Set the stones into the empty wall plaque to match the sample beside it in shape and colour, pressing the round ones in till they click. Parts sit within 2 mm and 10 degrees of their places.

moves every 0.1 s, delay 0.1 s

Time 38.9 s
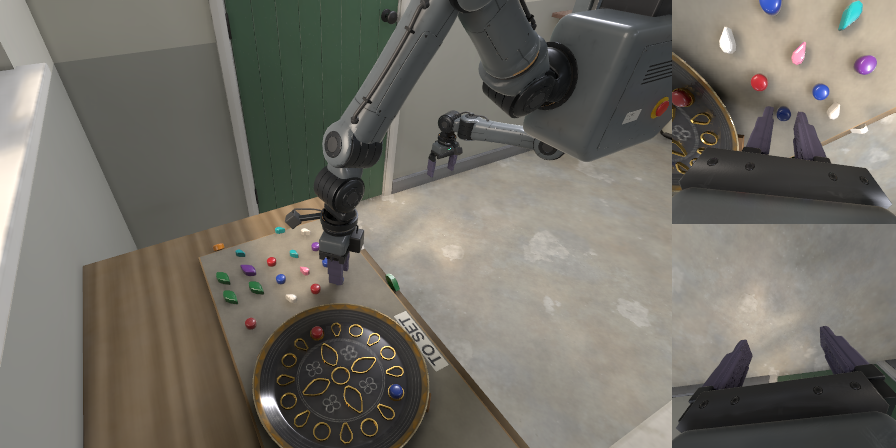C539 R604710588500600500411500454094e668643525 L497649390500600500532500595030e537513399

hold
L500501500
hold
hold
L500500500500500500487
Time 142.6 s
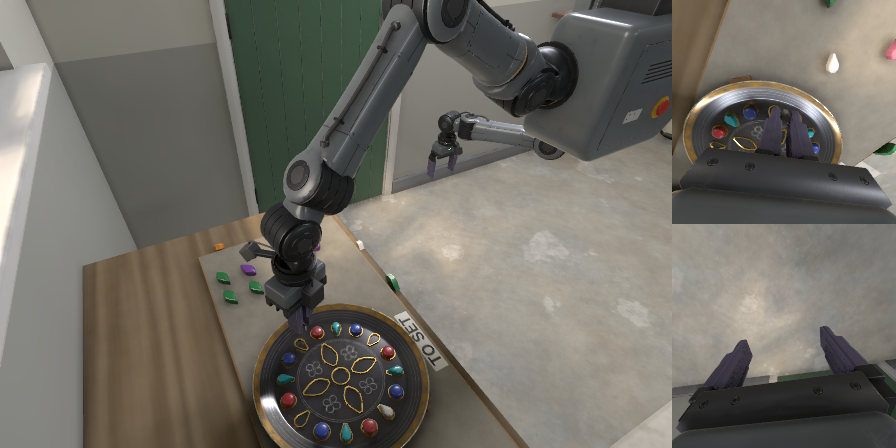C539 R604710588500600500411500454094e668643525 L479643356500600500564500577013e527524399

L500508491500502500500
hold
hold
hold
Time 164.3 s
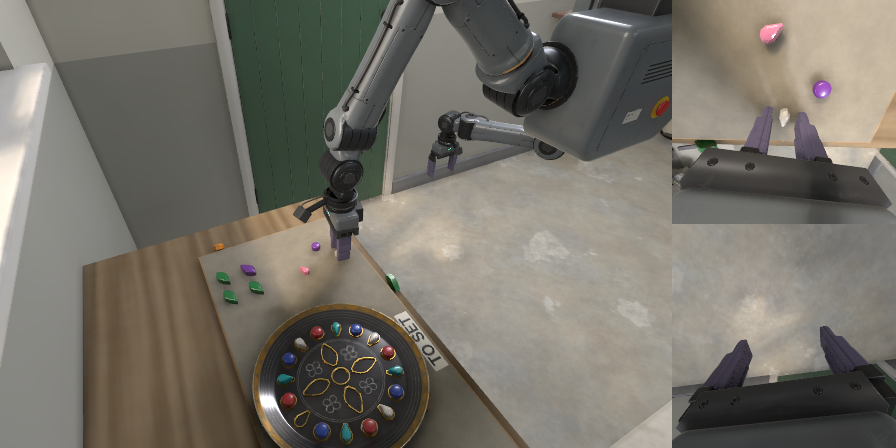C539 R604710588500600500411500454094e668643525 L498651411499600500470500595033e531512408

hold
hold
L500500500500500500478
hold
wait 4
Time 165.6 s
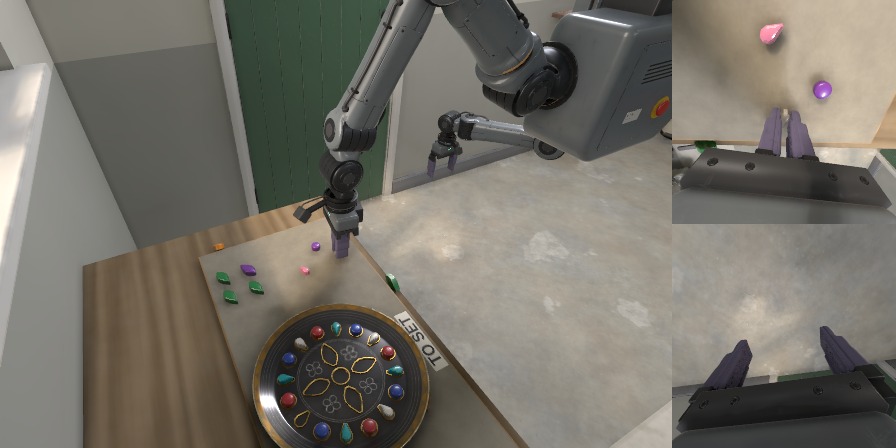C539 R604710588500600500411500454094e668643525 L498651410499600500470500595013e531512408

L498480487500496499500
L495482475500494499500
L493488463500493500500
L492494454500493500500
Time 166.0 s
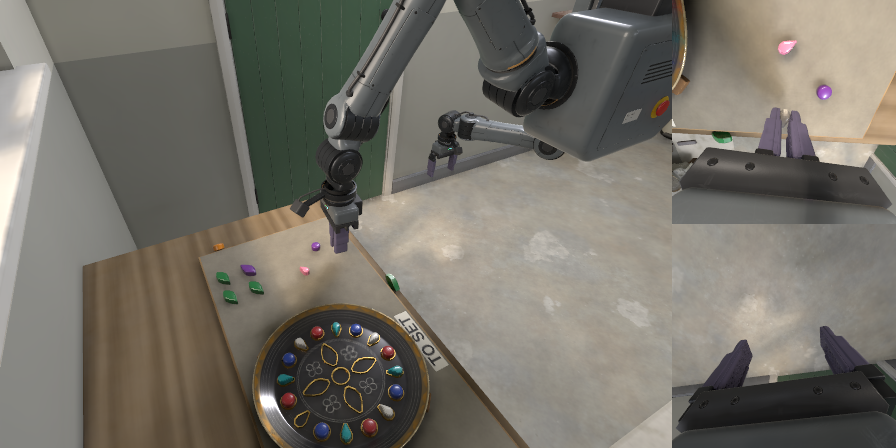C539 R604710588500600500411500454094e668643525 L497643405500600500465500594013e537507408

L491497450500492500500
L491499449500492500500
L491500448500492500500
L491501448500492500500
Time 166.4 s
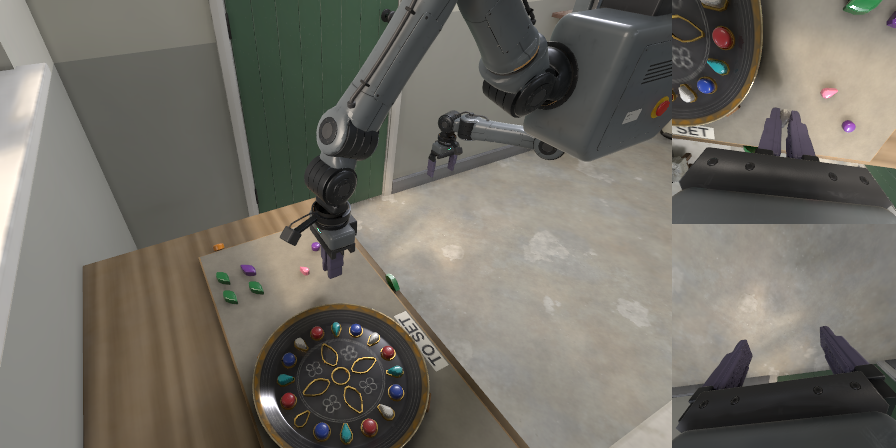C539 R604710588500600500411500454094e668643525 L493641383500600500454500589013e537510402

L491500448500491500500
L491500448500491501500
L491500448499492501500
L490500449499492500500
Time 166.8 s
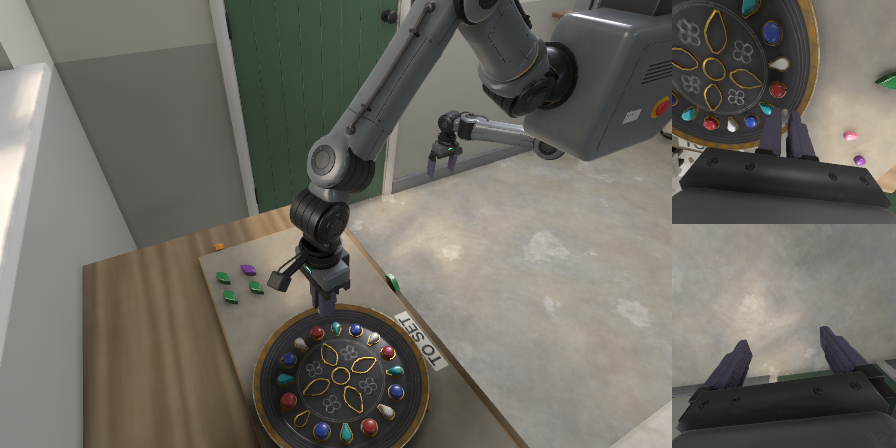C539 R604710588500600500411500454094e668643525 L489641363500600501444499583013e536517394

L490500449500491500500
L491501449500491500500
L491501450499492500500
L492503455499493500500
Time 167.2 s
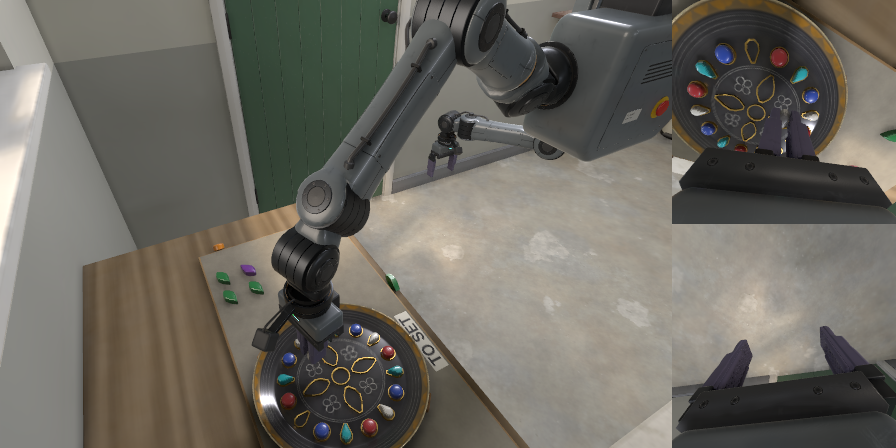C539 R603710588500600500411500454094e668643525 L485642337500600501433499574013e535529386

L493507462500494501500
L495510472500495501500
L497511483499497500500
L498509491499498500500
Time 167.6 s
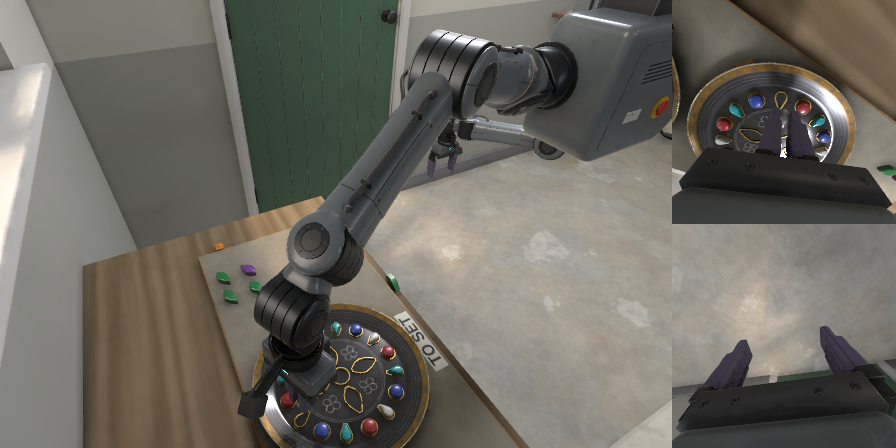C539 R603710588500600500411500454094e668643525 L482644322500600501427499568013e534544379

hold
hold
hold
hold
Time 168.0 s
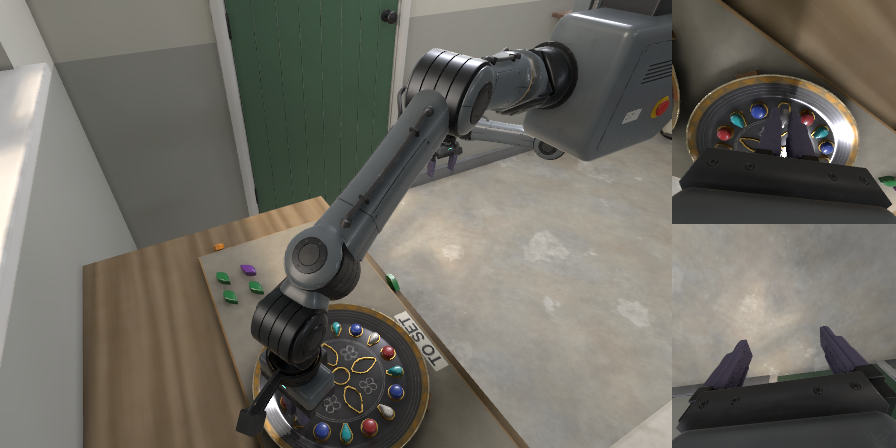C539 R604710588500600500411500454094e668643525 L481646319500600501425500566013e533547378

L500505500500500500493
L500510499500501500493
L500510500500501500493
L500508500
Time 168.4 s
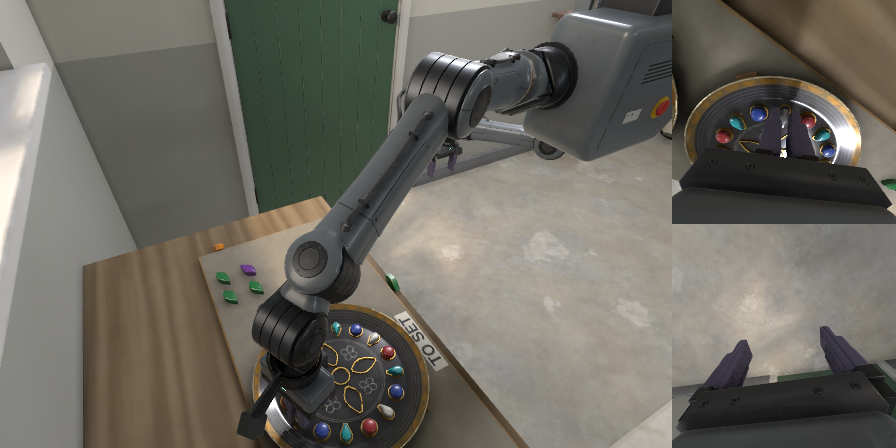C539 R603710588500600500411500454094e668643525 L482649318500600500425500566013e533549378

L499507500
L500506500
hold
L501501500
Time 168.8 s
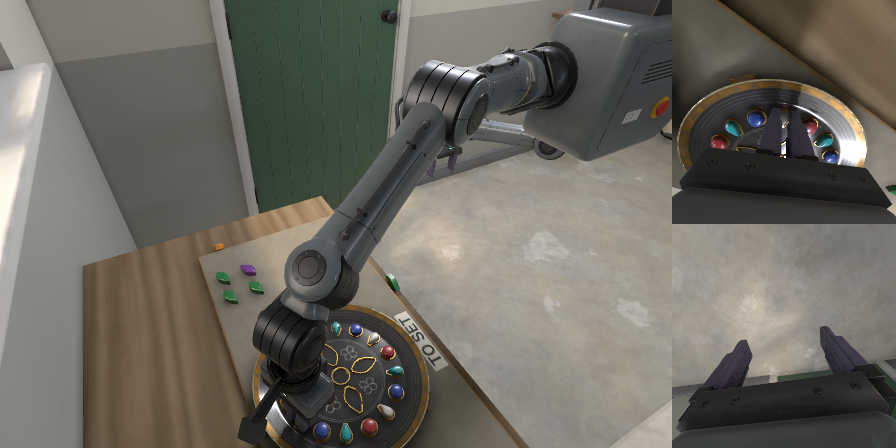C539 R603710588500600500411500454094e668643525 L481651318500600500425500567013e533551377

hold
hold
hold
L501501500500500500510
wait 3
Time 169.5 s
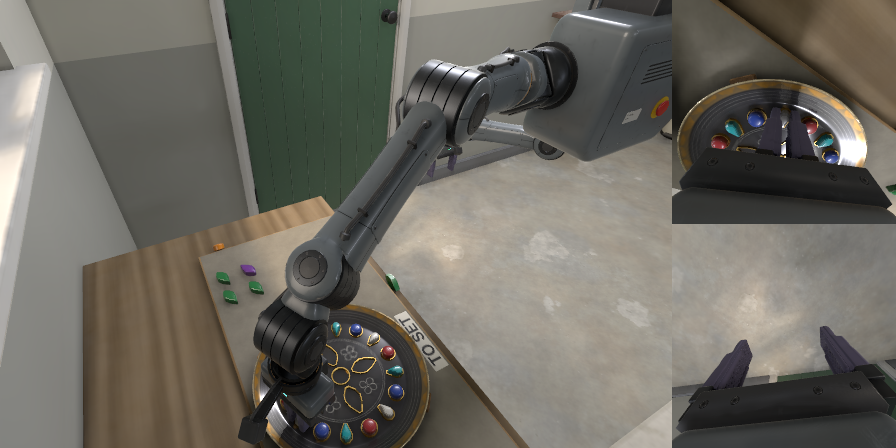C539 R603710588500600500411500454094e668643525 L481651318500600500426499567013e533551377

hold
hold
L499496500
L500489500
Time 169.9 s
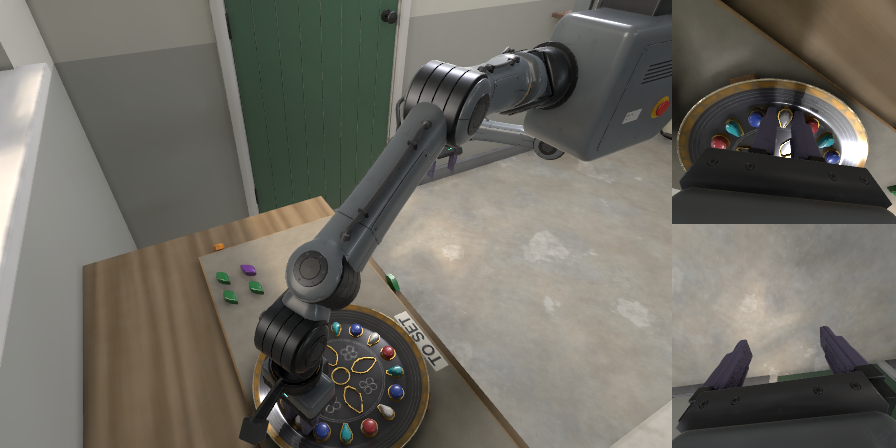C539 R604710588500600500411500454094e668643525 L482651318500600500426499567023e533551377

L498484504500498500500
L493482513500494500500
L487485524500490500500
L481490533500488500500
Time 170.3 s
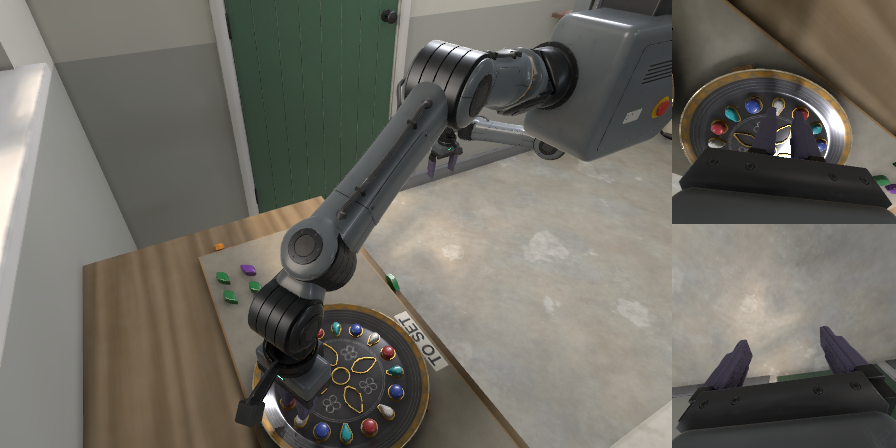C539 R604710587500600500411500454094e668643525 L480644322500600500421500562023e533545379

L478496540501486500500e494487511
L477499544501485500500e493491510
L476499545500485499500
L476500545500485499500
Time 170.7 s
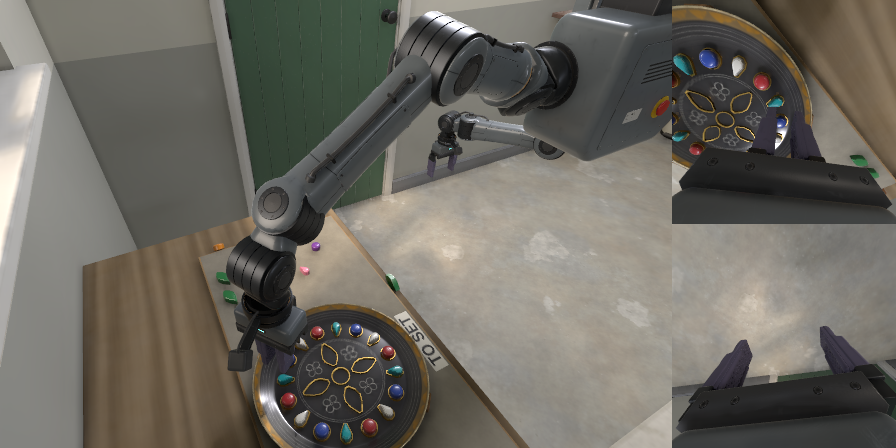C539 R604710588500600500411500454094e668643525 L470642340499600500410499544023e530539384

L475500545500485500500
L476500545500485500500
L476500544500485500500
L476500545501485500500
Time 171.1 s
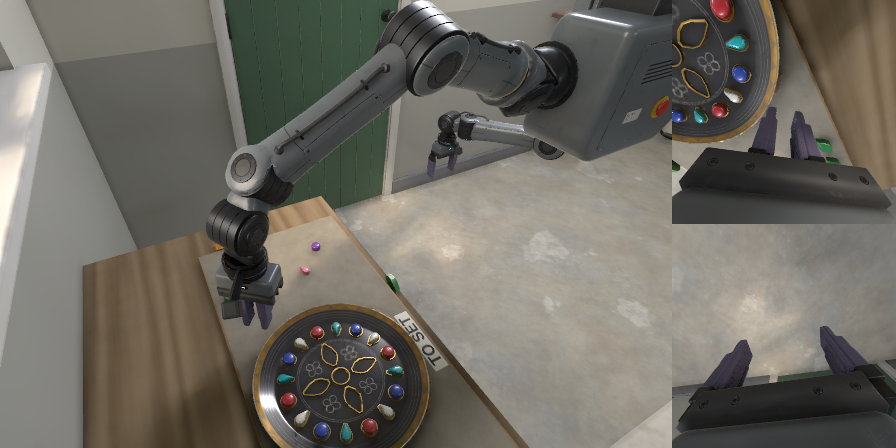C539 R604710588500600500411500454094e668643525 L459642360500600500402500522023e526537390

L475500545501485500500
L475500545500485500500
L476500545500485500500
L476500545500485500500
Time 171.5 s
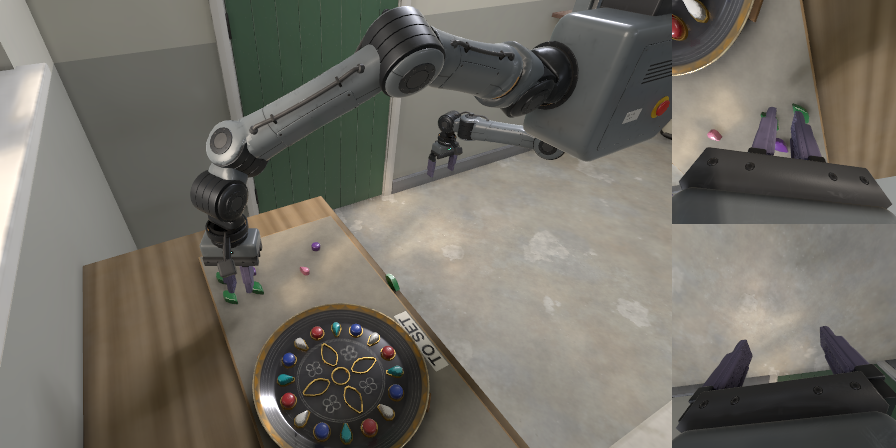C539 R604710588500600500411500454094e668643525 L448642379500600500400500498023e520540396

L476500543500486500500
L477500542500486500500
L479500539500487500500
L482501533500489500500
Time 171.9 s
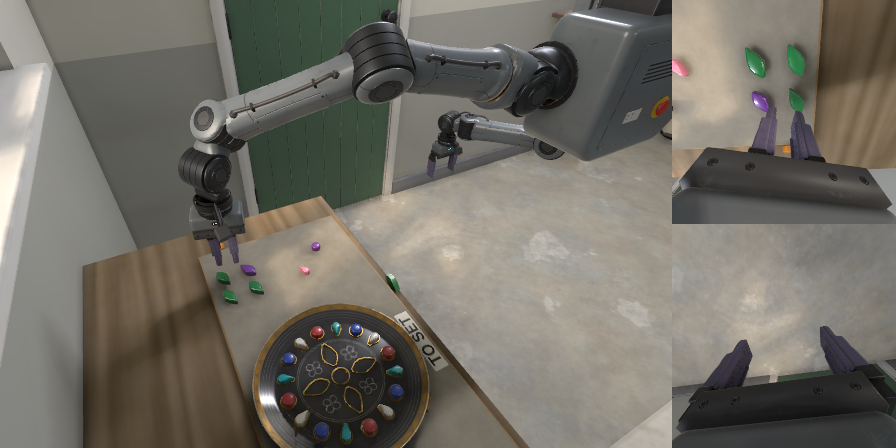C539 R604710588500600500411500454094e668643525 L438642398500600500403500476023e512546405

L484501529500490500500
L484502528501490500500e490503526
L484505528501491500500
L486508526500492500500
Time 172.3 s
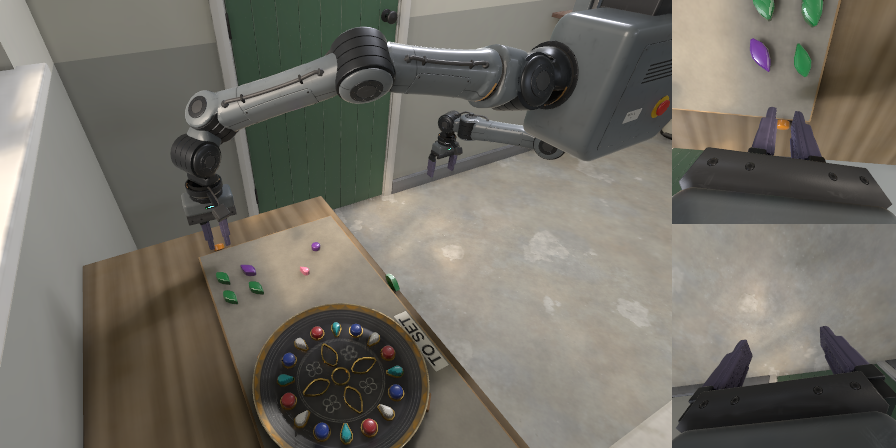C539 R604710588500600500411500454094e668643525 L431643411500600500408500461023e507551416

L490510519500493500500
L495510510500495501500
L498506503
hold
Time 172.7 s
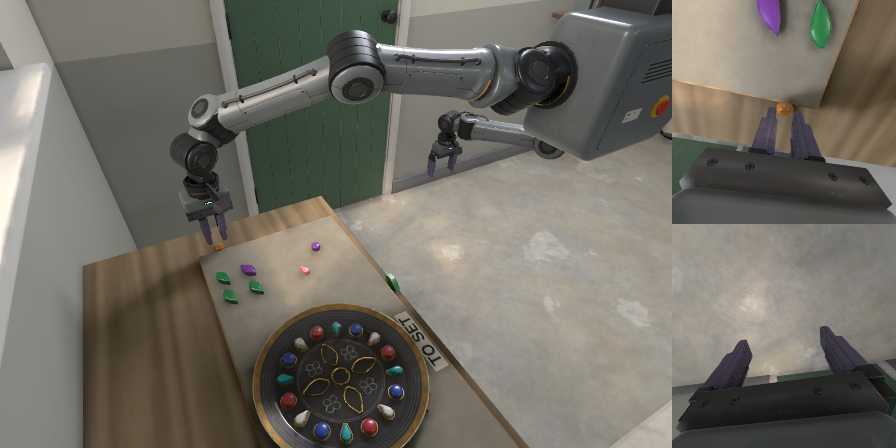C539 R604710588500600500411500454094e668642525 L427647418500600500412500453023e504554424

hold
hold
L500500500500500500511
hold
L500501500
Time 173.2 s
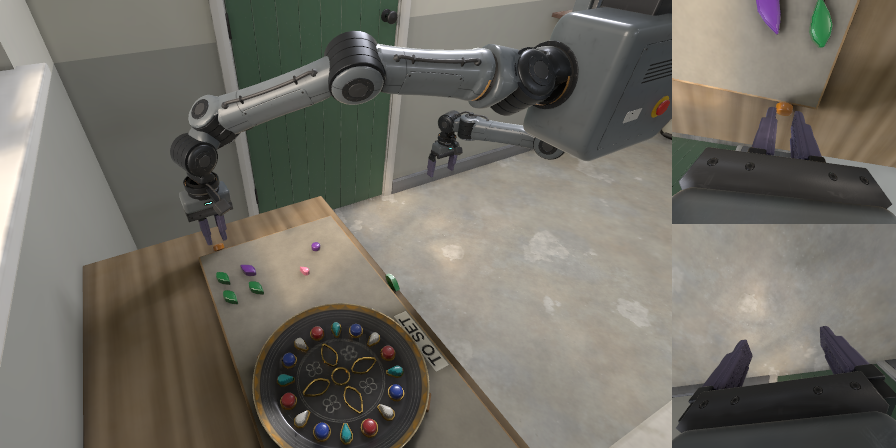C539 R604710588500600500411500454094e668642525 L427647418499600500412500453023e504554424

hold
hold
hold
L500501501
L498505504500502500500
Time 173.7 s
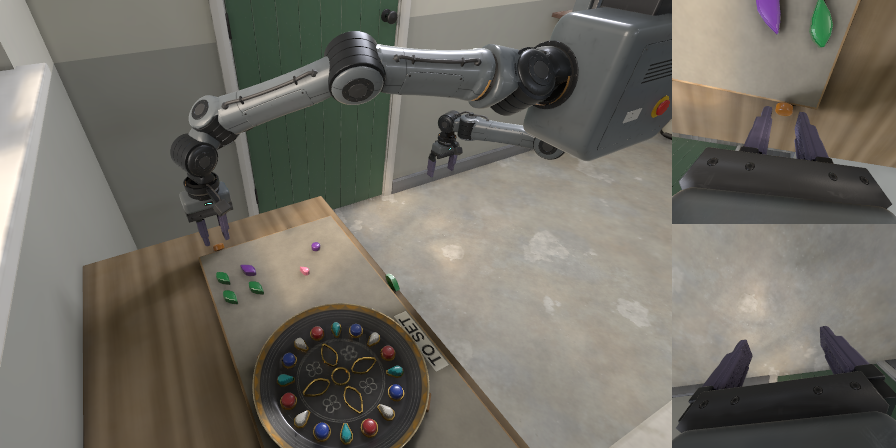C539 R604710588500600500411500454094e668642525 L427647418499600500412500453034e504554424

L497509506500503500500
L498512504
L499512501
L499509500500500500500
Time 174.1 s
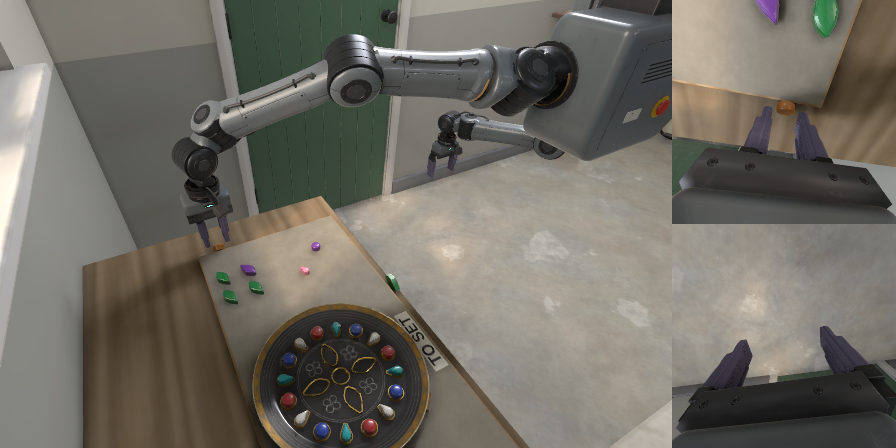C539 R604710588500600500411500454094e668642525 L426651420500600500410500455034e503556426

L500505500
L500502500
hold
hold
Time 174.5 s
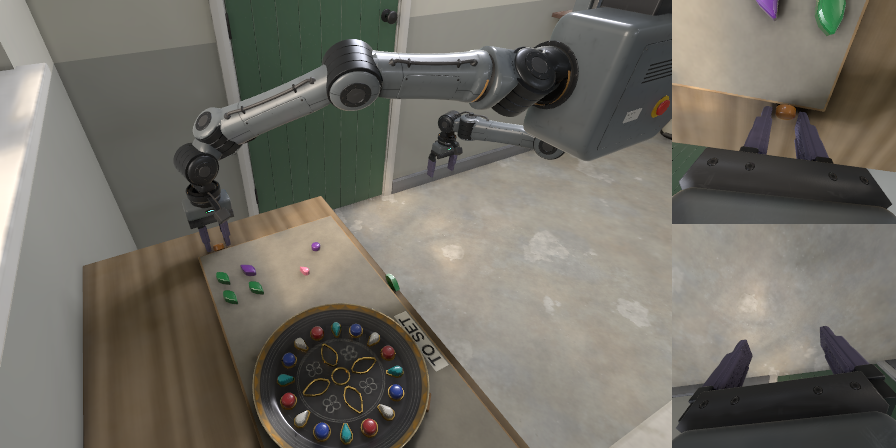C539 R604710588500600500411500454094e668642525 L426653420500600500410500455034e503558426

L500500500500500500497
hold
L500500500500500500497
L500500500500500500497
L500500500500500500497
L500500500500500500497
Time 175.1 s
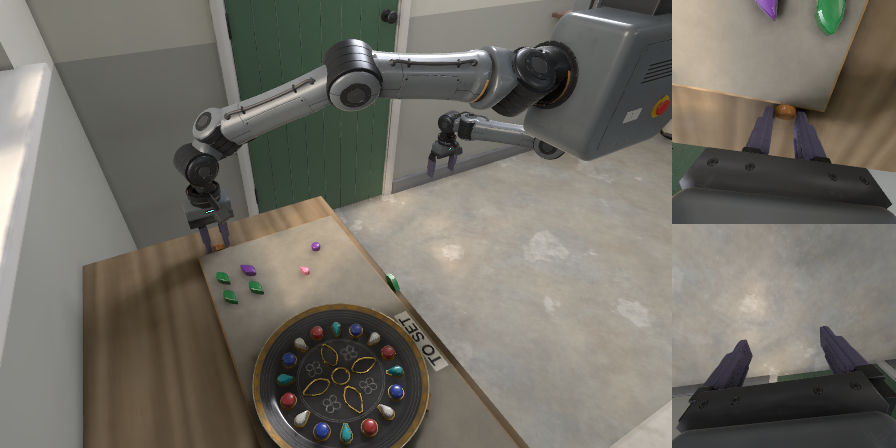C539 R604710588500600500411500454094e668642525 L426653420500600500410500455031e503558426

hold
L500500500500500500497
hold
L500500500500500500497
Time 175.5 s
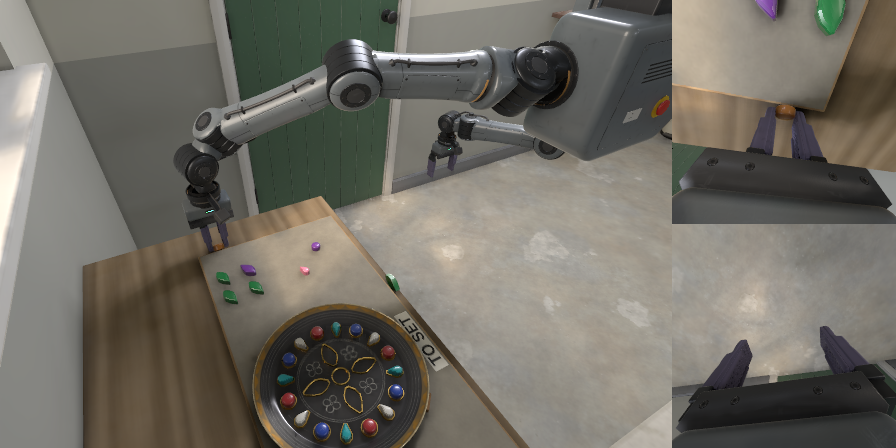C539 R604710588500600500411500454094e668642525 L426653420500600500410500455025e503558426

hold
L500500500500500500497
L500500500500500500497
L500496500500500500497
L500490500500500500497
L500485500500500500497
L500482500500500500497
